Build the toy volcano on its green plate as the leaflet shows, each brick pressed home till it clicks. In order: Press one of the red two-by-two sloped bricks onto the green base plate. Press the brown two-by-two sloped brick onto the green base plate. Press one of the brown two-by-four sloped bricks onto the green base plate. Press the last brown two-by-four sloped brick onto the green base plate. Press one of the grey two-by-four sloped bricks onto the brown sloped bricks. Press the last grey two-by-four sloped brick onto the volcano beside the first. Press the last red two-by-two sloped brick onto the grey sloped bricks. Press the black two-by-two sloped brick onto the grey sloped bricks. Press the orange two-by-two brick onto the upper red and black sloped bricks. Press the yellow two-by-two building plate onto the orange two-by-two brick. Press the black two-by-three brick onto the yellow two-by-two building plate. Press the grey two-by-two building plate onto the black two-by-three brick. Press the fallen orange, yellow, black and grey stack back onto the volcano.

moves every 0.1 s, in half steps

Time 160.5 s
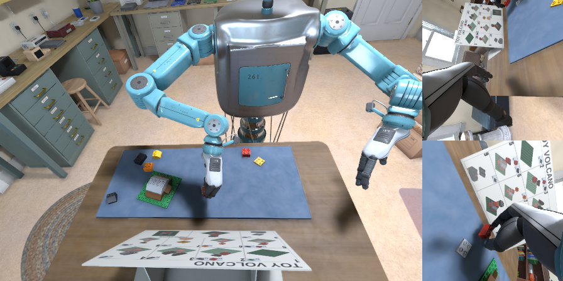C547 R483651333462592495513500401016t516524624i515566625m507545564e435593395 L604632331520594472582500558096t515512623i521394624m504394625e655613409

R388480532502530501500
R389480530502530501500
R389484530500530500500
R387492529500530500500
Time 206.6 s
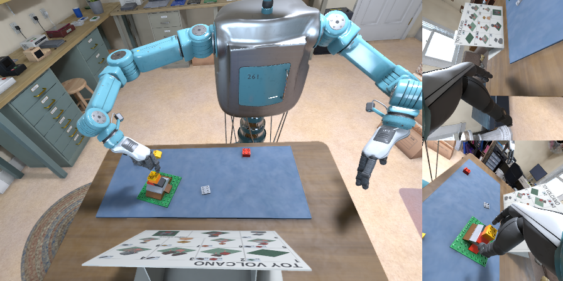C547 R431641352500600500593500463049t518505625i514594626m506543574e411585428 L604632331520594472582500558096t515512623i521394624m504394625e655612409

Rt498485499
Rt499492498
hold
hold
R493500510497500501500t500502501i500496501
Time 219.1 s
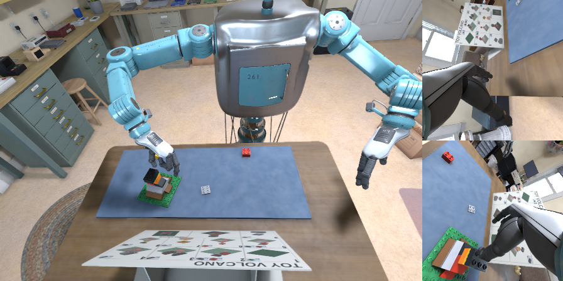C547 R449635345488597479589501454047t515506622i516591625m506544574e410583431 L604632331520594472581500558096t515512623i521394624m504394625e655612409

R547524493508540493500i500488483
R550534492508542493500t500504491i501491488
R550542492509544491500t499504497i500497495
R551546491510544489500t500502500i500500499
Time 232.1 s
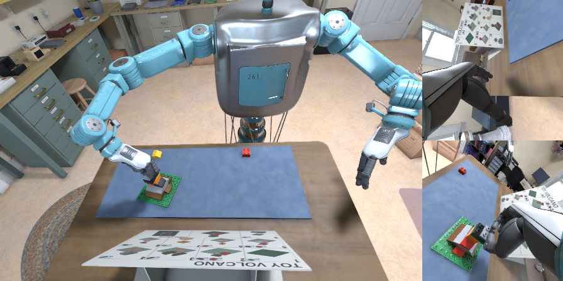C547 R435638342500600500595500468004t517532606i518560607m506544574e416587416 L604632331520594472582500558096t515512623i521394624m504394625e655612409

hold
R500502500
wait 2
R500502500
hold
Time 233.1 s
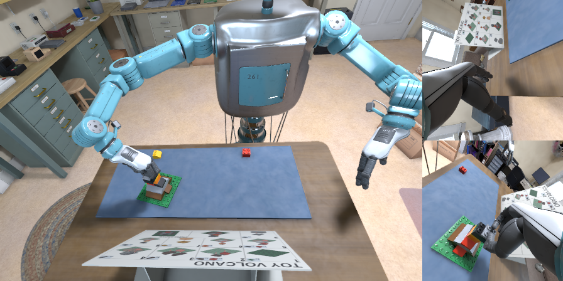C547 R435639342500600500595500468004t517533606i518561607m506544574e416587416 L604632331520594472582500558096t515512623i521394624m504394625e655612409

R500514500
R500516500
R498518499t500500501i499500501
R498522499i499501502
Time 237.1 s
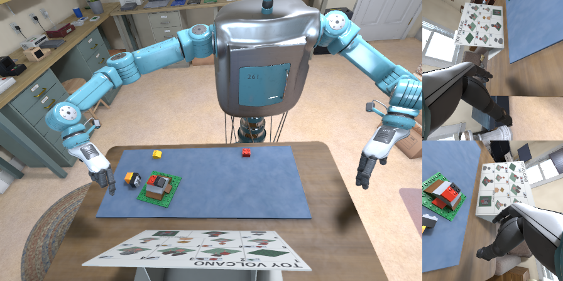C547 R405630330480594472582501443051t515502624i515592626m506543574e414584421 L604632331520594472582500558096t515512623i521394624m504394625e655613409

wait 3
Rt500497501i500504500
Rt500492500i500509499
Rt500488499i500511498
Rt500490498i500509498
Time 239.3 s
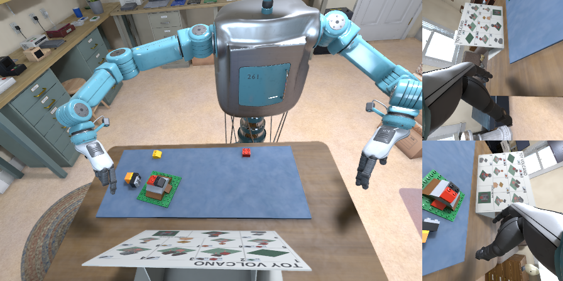C547 R405631332475593473575501434054t516499624i515593625m506543574e410583431 L604632331520594472582500558096t515512623i521394624m504394625e655613409

R516540541491552509500t499502500
R517544539493550510500t500506500i500492500m500500498
R517550539493550510500t500503500i500498500m499500500
R517554539495552511500t500501500i500501500
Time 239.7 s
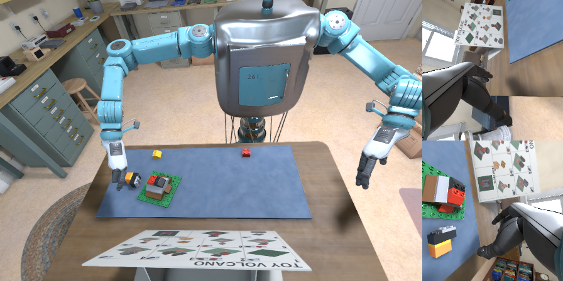C547 R408640341459589481545502411045t515505624i515587625m506543574e408581442 L604632331520594472582500558096t515512623i521394624m504394625e655613409

R515554538495554511500m500500501
R513550533494554513500
R512546532497550512500t500499500
R508534526498542510500
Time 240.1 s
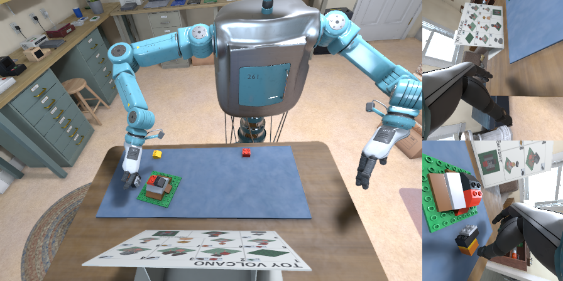C547 R411652351446584498504501400046t515505624i515589625m506543574e409584439 L604632331520594472581500558096t515512623i521394624m504394625e655613409

R506520520498530508500
R504510511500516504500
hold
hold
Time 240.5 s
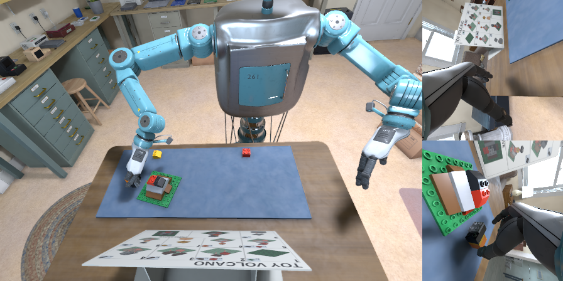C547 R412655354443582506490500401047t515505624i515589625m506543574e409587435 L604632331520594472582500558096t515512623i521394624m504394625e655613409

R500500500
Rt500501500i500498500
R500512500t500504500i500495500
R497526501i500494500
R497534501t500504500i500495500
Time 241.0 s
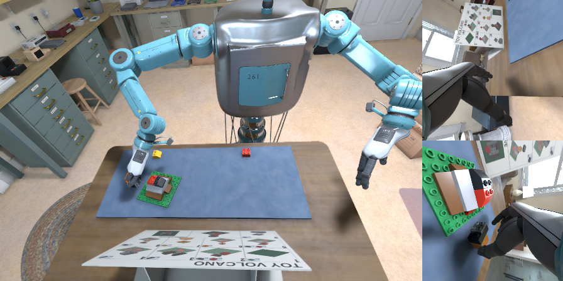C547 R411657354443582506490500401042t515507624i515585625m506543574e410588435 L604632331520594472582500558096t515512623i521394624m504394625e655613409

R497534501t500504500i500495500
R500528500t500504500i500495500
R500520500t500504500i500495500
R500510500t500504500i500495500
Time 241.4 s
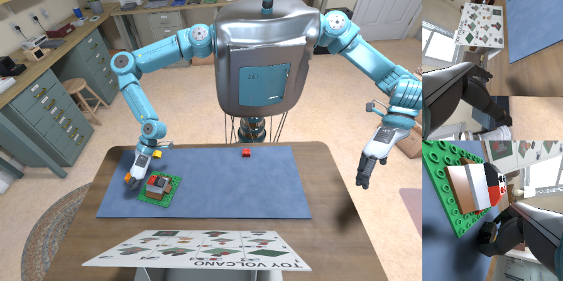C547 R411663354443582506490500401035t515512624i515579625m506543574e410590433 L604632331520594472582500558096t515512623i521394624m504394625e655613409

Ri500495500
Rt500504500i500495500
R500500500t500504500i500495500
Rt500501500i500499500
Rt501506499i501493499m500500499
Rt501513498i501488497m500500497
Rt501516498i502484497
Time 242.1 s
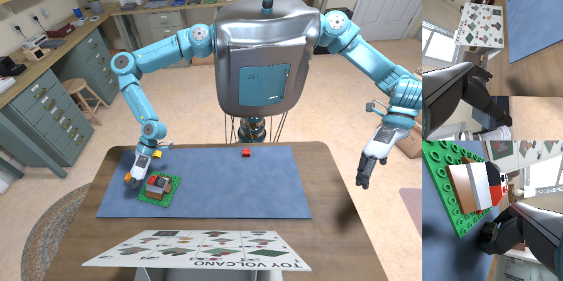C547 R411664354443582506490500401028t515516624i515574625m506543573e410590433 L604632331520594472582500558096t515512623i521394624m504394625e655613409

R500496500t501515498m500500497
R500490500t501517498i502484497m500500497
R500482500m500500497
R500472500t501517497m500500497
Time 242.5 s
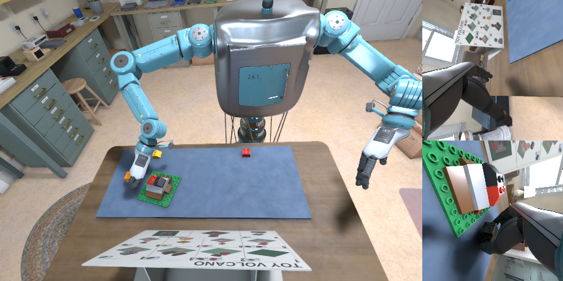C547 R411662354443582506490500401027t515516625i516573625m506543569e410590434 L604632331520594472582500558096t515512623i521394624m504394625e655613409

R500464500
R500462500m500500497
R500468500
R500474500m500500497
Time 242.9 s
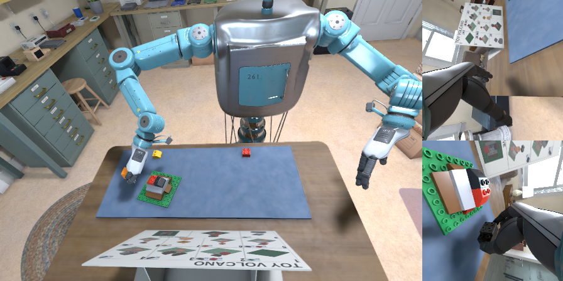C547 R411655354443582506490500401027t515516624i515573625m506544566e409587436 L604632331520594472582500558096t515512623i521394624m504394625e655613409

R500484500
R500494500
Rm500501498
hold
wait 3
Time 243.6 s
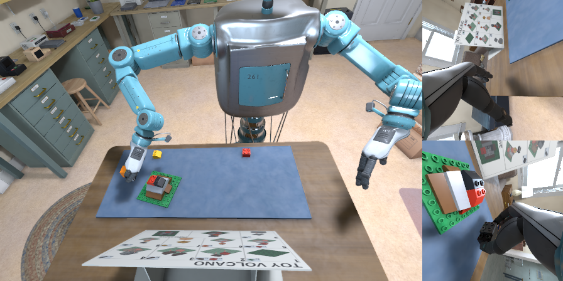C547 R411652354443582506490500401028t515516624i515573625m506545563e409586436 L604632331520594472582500558096t515512623i521394624m504394625e655613409

Re501510503
hold
Re501512503
hold
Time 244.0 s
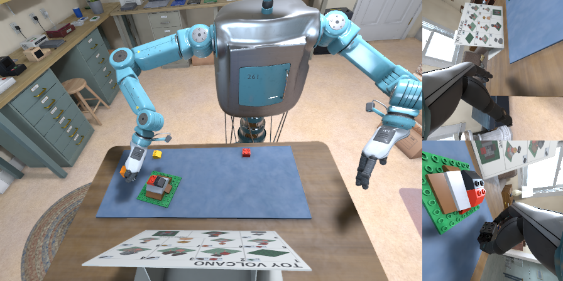C547 R411652354443582506490500401028t515516624i515573625m506545563e409588437 L604632331520594472582500558096t515512623i521394624m504394625e655613409

R500500500e502518505
Re503522508
hold
Re504522506
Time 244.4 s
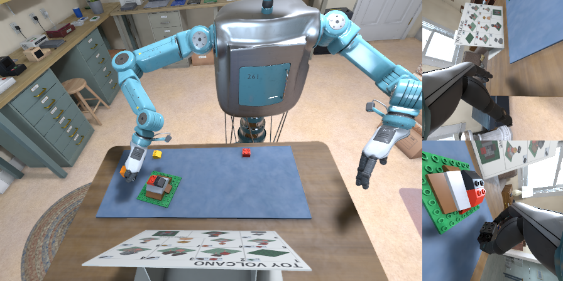C547 R411652354443582506490500401028t515516624i515573625m506545563e410591438 L604632331520594472581500558096t515512623i521394624m504394625e655612409

hold
Re505528509
Re507534510
Re508540511
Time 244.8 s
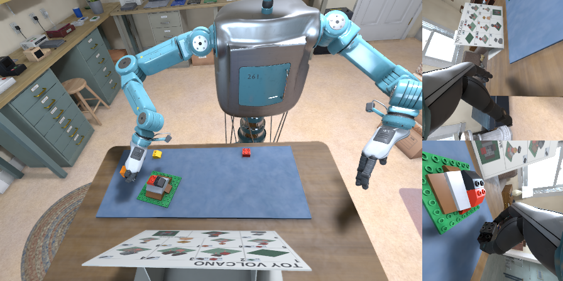C547 R411653354443582506490500401028t515516624i515573625m506545563e411597440 L604632331520594472582500558096t515512623i521394624m504394625e655613409

R501498498e511542510
R503490499500502496500e507526508
R505474498500502487500e498496504
R509464495497502474500
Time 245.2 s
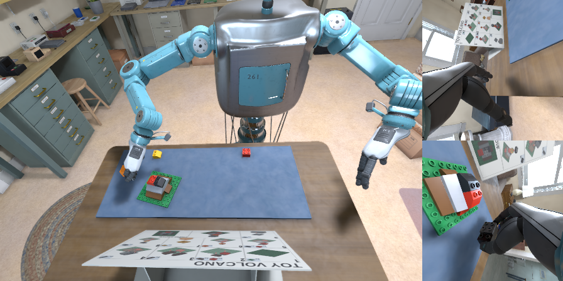C547 R412650354447585506489500401028t515516624i515573625m506545563e412602442 L604632331520594472582500558096t515512623i521394624m504394625e655613409

R513460491495504464500
R516464490495506458500
R518468491493508453500
R518474491492508452500
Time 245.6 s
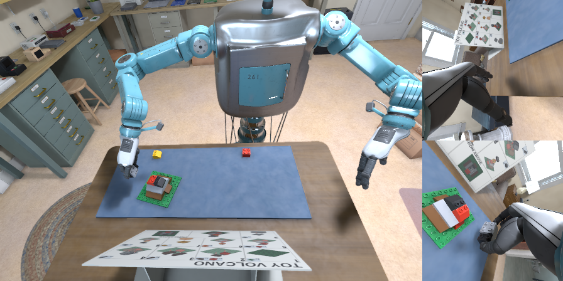C547 R416643352475597504485500401028t515516624i515573625m506545563e409594444 L604632331520594472582500558096t515512623i521394624m504394625e656613409

R518476491492506452500
R518482491492506452500
R518486491490506451500
R518492491490506451500
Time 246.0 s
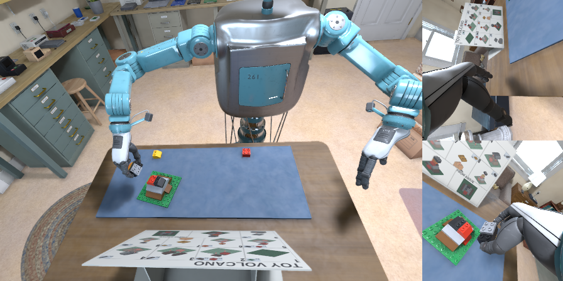C547 R421639350510599498480500402028t515516624i515573625m506545563e409596446 L604632331520594472582500558096t515512623i521394624m504394625e656613409

R518494491490506451500
R518496491489506453500e518556508
R518500491489508453500e525568503
R519506491489508453500
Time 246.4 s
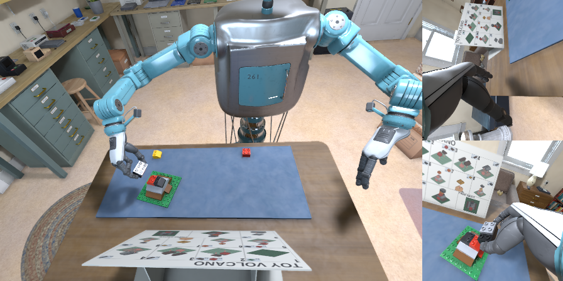C547 R426637347544589489475500403028t515516624i515573625m506545563e413608448 L604632331520594472581500558096t515512623i521394624m504394625e656613409

R519510491487506452500
R519510493487506457500
R517514492489506462500
R514512493491504472500
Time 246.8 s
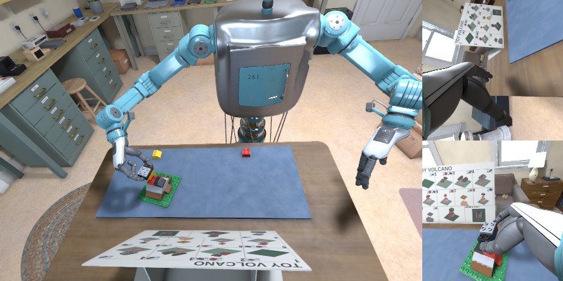C547 R431639346567571480471500404028t515516624i515573625m506545563e419619448 L604632331520594472582500558096t515512623i521394624m504394625e656613409

R509512495494502480500
R505510498496502485500
R505510498497502488500
R504506500497502492500
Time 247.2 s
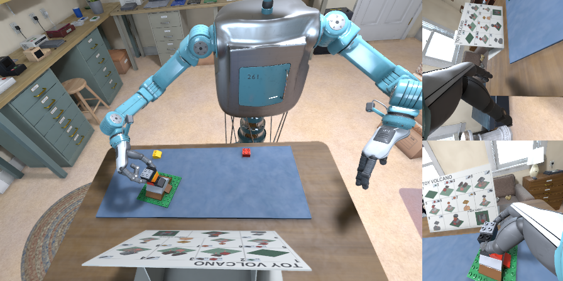C547 R433641344577559476469500405028t515516624i515573625m506545563e423624448 L604632331520594472582500558096t515512623i521394624m504394625e656613409

hold
hold
hold
R502504501
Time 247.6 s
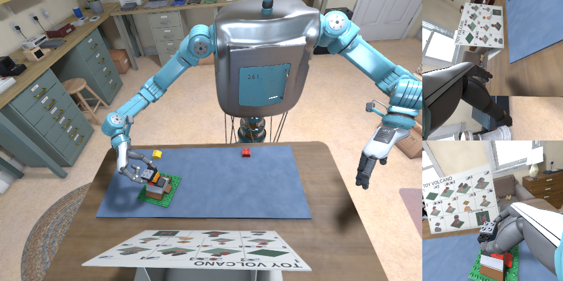C547 R434641344578557474469500405028t515516624i515573625m506545563e423625448 L604632331520594472582500558096t515512623i521394624m504394625e656613409

R504506502500498500500
R504508502
R502508501
R498506499
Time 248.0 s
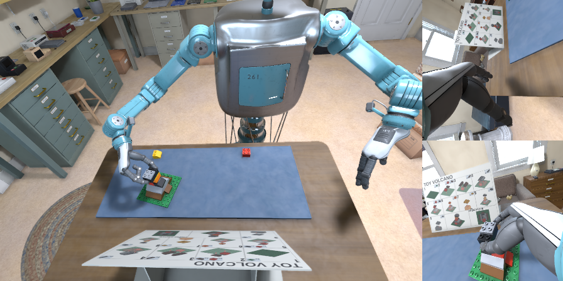C547 R434642345578557475470500405028t515516624i515573625m506545563e424626448 L604632331520594472582500558096t515512623i521394624m504394625e656613409

R496502498
hold
R499500497
R502500496
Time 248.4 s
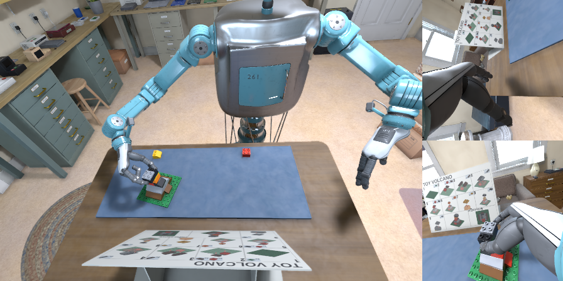C547 R434643344578557475470500405028t515516624i515573625m506545563e424626448 L604632331520594472582500558096t515512623i521394624m504394625e656613409

R504500497
R504500502
R503500504
R499500502
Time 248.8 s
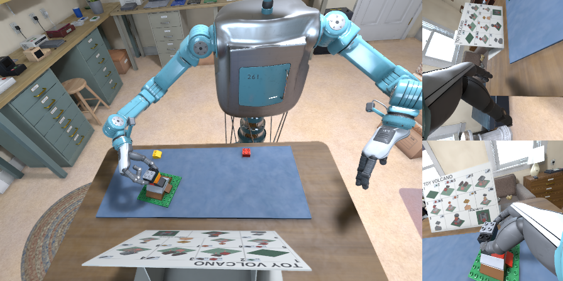C547 R434643344578557475470500405028t515516624i515573625m506545563e424626448 L604632331520594472582500558096t515512623i521394624m504394625e656613409

R497500501
R498502499
hold
R500502500
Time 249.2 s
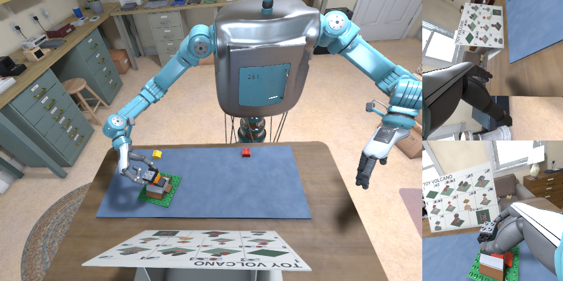C547 R434643344578557475470500405028t516516624i515573625m506545563e424626448 L604632331520594472582500558096t515512623i521394624m504394625e656613409

hold
R500502500
hold
Rt501520496i502480495m500500501
R500504500t503533491i504468489
Rt504540487i506461484
R500506500t503540486
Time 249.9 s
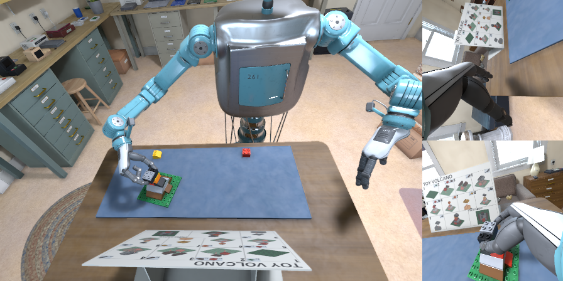C547 R434643344578557475470500405027t516517624i515573625m506545563e424626448 L604632331520594472581500558096t515512623i521394624m504394625e656613409

R502510501t503541486i507459483m500501499
R502512501
R502514501
R503512499
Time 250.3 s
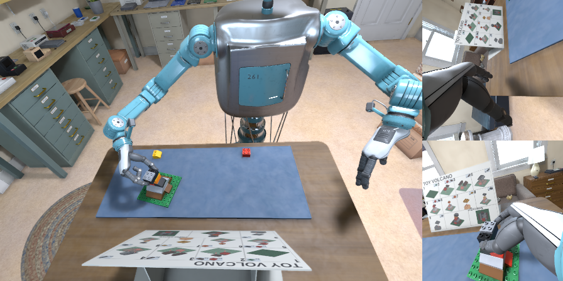C547 R434644344578557475470500405027t517518624i515573625m506545563e424626448 L604632331520594472582500558096t515512623i521394624m504394625e655613409

R503512499
hold
R502512501
Rt501541486
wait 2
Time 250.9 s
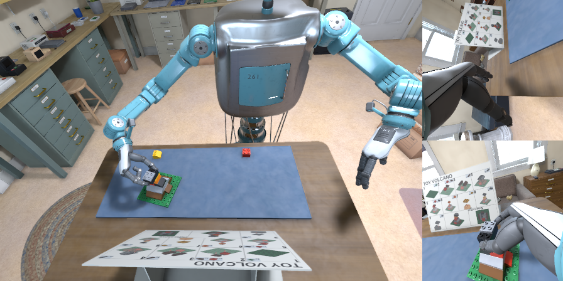C547 R434644344578557475470500405027t517518624i515573625m506545563e425627448 L604632331520594472582500558096t515512623i521394624m504394625e655613409

R504512502496500503500
R504514502494500504500
R504514502495502502500t500541485i507459482
R502512501
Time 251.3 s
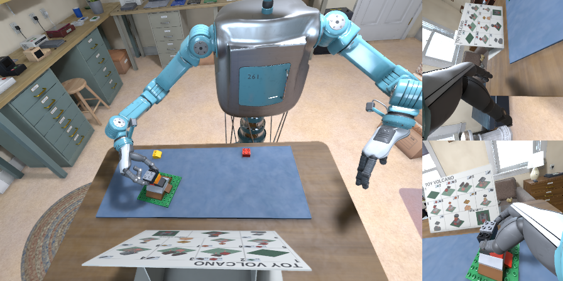C547 R434644345577557472469495405026t518518624i515573625m506545563e426628449 L604632331520594472582500558096t515512623i521394624m504394625e655613409

R502510501504500500500
R501506498t499540486
R501502498506500501500
R498500499505502498500
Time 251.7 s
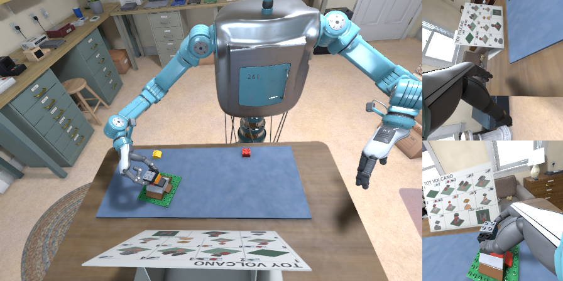C547 R434644345578558475470499405027t516518624i515573625m506545563e425627448 L604632331520594472581500558096t515512623i521394624m504394625e656613409

R498500499
hold
R500502500502500501500
hold
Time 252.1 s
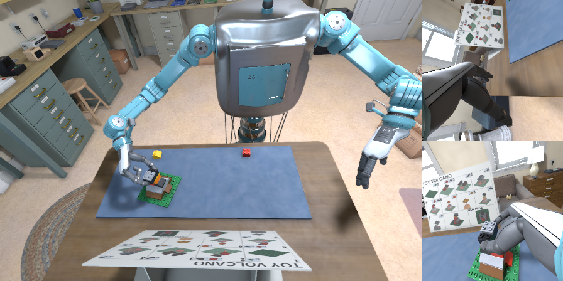C547 R434644344578557475469500405027t515518624i515573625m506545563e424626448 L604632331520594472582500558096t515512623i521394624m504394625e656613409

hold
Rt500531491i505468489
Rt500511498i502488498
Rt500499500i500501500
R500500500t500499500i499501500
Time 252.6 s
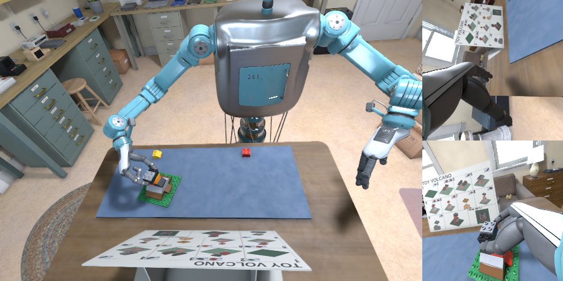C547 R434644344578558475469500405028t515517624i515574625m506545563e424626448 L604632331520594472582500558096t515512623i521394624m504394625e656613409

Rt500499500i499502500
Rt500499500i500502500
Rt500495500i500505500m500499502
Rt500490500i501510500m500499505
Rt500488500i500514500m500500506
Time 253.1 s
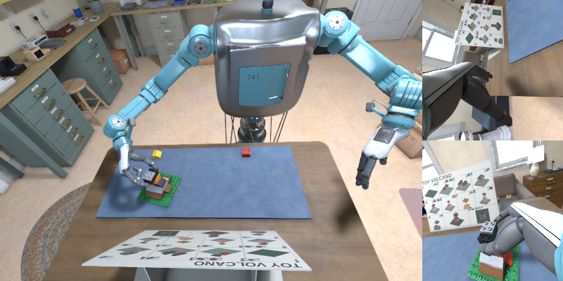C547 R434644345578558475469500405037t515511624i515581626m506545565e424626448 L604632331520594472582500558096t515512623i521394624m504394625e656613409

Rt500489500i500513500m500500506
Ri500507500m500500506
Rt500497500m500499505
hold
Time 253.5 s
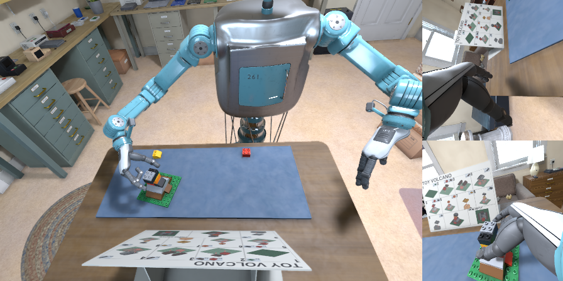C547 R434644344578558475469500405054t515500624i515593626m506544573e424626448 L604632331520594472582500558096t515512623i521394624m504394625e656613409

hold
Rm500500501
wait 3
R497500501
R492492503499500502500
R487482505500500504500
